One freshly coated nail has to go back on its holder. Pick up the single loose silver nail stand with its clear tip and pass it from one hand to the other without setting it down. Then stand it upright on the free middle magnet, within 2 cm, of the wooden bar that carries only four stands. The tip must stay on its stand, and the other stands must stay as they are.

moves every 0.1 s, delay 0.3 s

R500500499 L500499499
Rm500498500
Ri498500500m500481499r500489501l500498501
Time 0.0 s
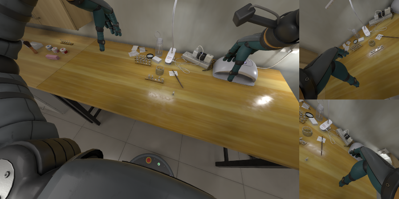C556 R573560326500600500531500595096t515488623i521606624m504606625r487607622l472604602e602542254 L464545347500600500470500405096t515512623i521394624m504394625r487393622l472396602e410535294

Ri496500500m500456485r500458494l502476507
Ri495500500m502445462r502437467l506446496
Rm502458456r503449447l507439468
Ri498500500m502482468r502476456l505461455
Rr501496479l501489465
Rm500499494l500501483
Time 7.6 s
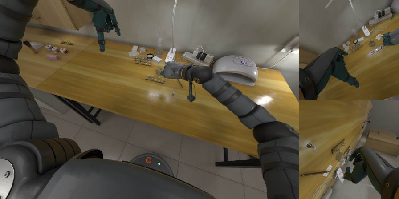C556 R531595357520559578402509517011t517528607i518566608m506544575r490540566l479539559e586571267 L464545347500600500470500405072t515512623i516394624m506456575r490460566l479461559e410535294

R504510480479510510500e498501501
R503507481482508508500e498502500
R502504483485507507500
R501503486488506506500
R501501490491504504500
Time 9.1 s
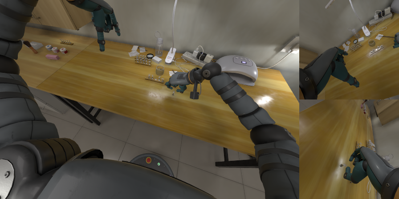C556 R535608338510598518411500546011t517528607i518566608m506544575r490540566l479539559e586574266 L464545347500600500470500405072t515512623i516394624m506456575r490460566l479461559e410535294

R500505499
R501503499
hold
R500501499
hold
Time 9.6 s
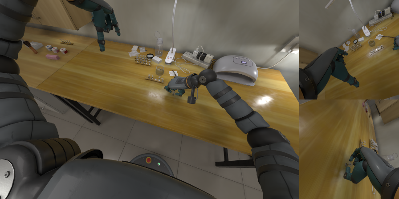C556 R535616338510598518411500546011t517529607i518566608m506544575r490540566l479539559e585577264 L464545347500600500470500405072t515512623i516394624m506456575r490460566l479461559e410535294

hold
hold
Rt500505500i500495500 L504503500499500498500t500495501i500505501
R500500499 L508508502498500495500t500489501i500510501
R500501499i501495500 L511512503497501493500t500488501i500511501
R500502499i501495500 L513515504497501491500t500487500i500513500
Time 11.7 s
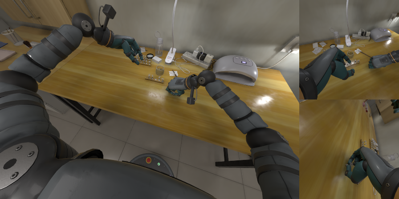C556 R535617338510598518411500546000t517535606i519552608m506544573r490541565l479539558e585577264 L488571353557578474462497408013t515473624i516435625m506456574r490460566l479461559e408551294

L512511498495501488500m500501500r500500499
R501498498 L511511498495501488500t500499500m500500499l500500499e505512502
R501496498 L512510497495501488500i499500500m500500501r500499500l500500501e506512503
R500493499 L512510496495501488500m500500501r500500501e507514503
R500491499 L511510496495501488500m500500501
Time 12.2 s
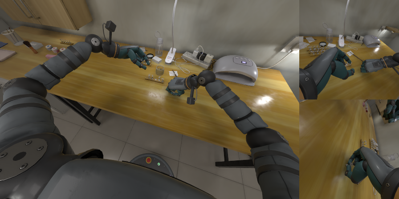C556 R535617338510598518411500546000t517535606i519552608m506544572r490540564l479539558e585577264 L495576352571562466459497409011t515472624i516436625m506456574r490460566l479461559e410558294

R499488499 L511509497495501488500
R499483499 L511508496495501488500
R497473500 L511508495495502488500
R494466501 L512508495495501488500
R489462503 L514508493496501489500
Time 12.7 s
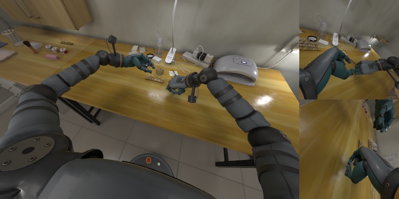C556 R534613338510598518411500546000t517535606i519552608m506544572r490540564l479539558e585576265 L502582351583538459456498410010t516472624i515436625m506457574r490460566l479461560e412566294

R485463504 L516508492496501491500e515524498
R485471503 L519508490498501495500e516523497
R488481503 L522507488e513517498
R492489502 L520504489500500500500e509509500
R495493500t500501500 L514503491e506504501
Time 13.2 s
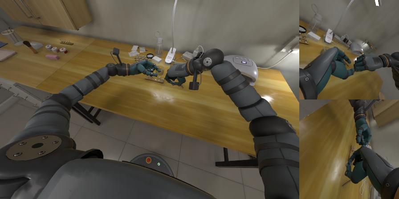C556 R529595340510598519411500546000t517535606i519552608m506544572r490540564l479539558e582568271 L509586348588516454454500411010t516472624i515436625m506457574r490460566l479461560e418578293

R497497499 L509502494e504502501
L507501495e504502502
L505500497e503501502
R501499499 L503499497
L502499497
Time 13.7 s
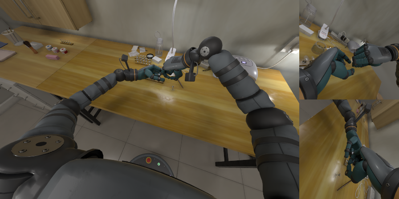C556 R525589341510598518411500546000t517537606i519551607m506543572r490540564l479539558e579564274 L518589344588514454454500411010t516472624i515436625m506457574r490460566l479461560e422583293

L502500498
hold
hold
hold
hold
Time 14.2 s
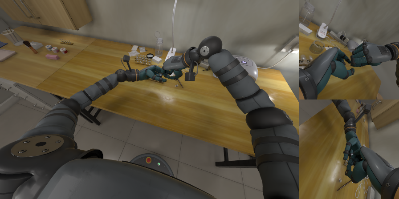C556 R525589341510598518411500546000t517537606i519551607m506543572r490540564l479539558e579564274 L520589343588514454454500411010t516472624i515436625m506457574r490460566l479461560e423583293

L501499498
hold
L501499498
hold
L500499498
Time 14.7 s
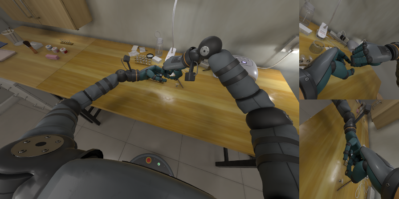C556 R525589341510598518411500546000t517537606i519551607m506543572r490540564l479539558e579564274 L520589343588514454454500411010t516472624i515436625m506457574r490460566l479461560e423583293

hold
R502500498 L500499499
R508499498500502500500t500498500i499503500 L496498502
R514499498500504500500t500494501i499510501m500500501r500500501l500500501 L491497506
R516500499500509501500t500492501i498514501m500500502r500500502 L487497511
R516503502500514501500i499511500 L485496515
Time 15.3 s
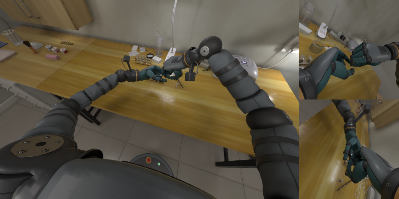C556 R525589341510598518411500546000t517537606i519551607m506543572r490540564l479539558e579564274 L520589343588514454454500411010t516472624i515436625m506457574r490460566l479461560e422583293

R514505505500516500500 L488496521
R513507507500517500500 L492496526
R513510509500518500500 L496497523
R513511510500518500500 L500497517
R511512510501517500500 L502498511
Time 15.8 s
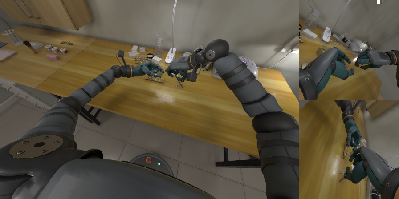C556 R533590343513598516422500563010t517529607i518565608m506543574r490540566l478539559e583565271 L513587351588514454454500411010t516472624i515436625m506457574r490460566l479461560e424581295

R509513510501517500500 L502499508
R508515510500518500500 L501499505
R508515510500518500500 L501499503
R506514509500516500500 L501499502
R505514507500515499500 L502499501
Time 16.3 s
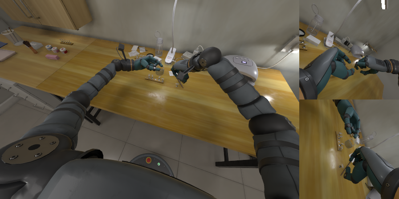C556 R539597348517598511448500585011t517529607i518565608m506543574r490540566l478539559e582567271 L512586360588514454453500412010t516472624i515436625m506457574r490460566l479461560e431580300

R503511504500512499500 L501499500
R502507502501508500500 L501499499
R501506501 L501499499
R501506500
R501505499500500500500
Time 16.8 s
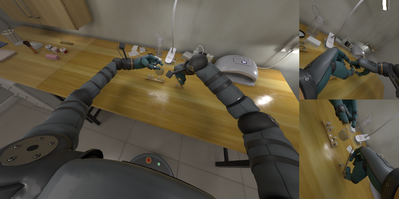C556 R543604353520598505474501597011t517529607i518565608m506543574r490540566l478539559e577570273 L513586362588514454454500411010t516472624i515436625m506457574r490460566l479461560e433579301

R501504499
hold
hold
R500500498
hold
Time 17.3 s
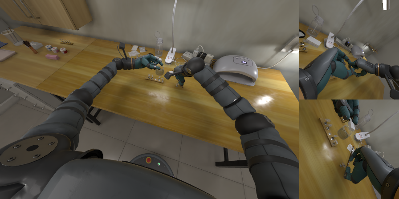C556 R543608354520598504479500598011t517529607i518565608m506543574r490540566l478539559e576571273 L513586362588514454454500411010t516472624i515436625m506457574r490460566l479461560e434579302

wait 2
R501505498
R501511498
R501513498
R501512498
R500509499
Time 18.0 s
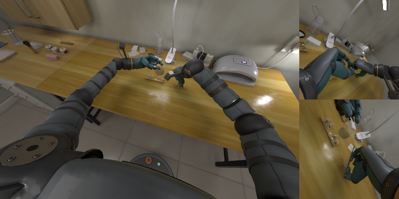C556 R543610354520598504479500598011t517529607i518565608m506543574r490540566l478539559e576572273 L513586362588514454454500411010t516472624i515436625m506457574r490460566l479461560e434579302

R500506499
R500504498
R501502498
R501501499
hold
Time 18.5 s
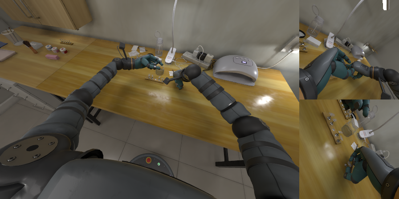C556 R543616354520598504479500598011t517529607i518565608m506543574r490540566l478539559e575575272 L513586362588514454454500411010t516472624i515436625m506457574r490460566l479461560e434579302

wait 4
R500500499t500503500i500497500
R500501499t500505500i500495500
R500502498e500497501
R500502498i500495500
Ri500495500
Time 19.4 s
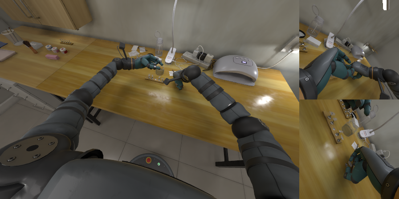C556 R543616354520598504479500598010t517529607i518565608m506543574r490540566l478539559e575575272 L513586362588514454454500411010t516472624i515436625m506457574r490460566l479461560e434579302

Rt500501500i500495500
Rt500502500i501495500
Rt500503500i501495500
Rt500503500i501495500
Rt500503500
